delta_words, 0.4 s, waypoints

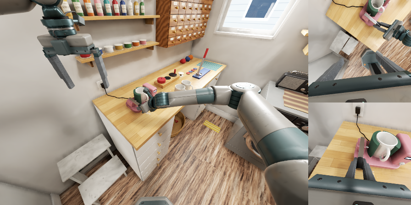R -99 500 521, -54 67 51, 68 0 73, 22. L -258 213 351, 0 100 0, 100 0 3, 128. Camera 564, 0 66 75, 100 0 0

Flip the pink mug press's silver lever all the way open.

R left 7 up 50 away 6 tipnear 5 tipright 5 close 10 L right 0 tipaway 0
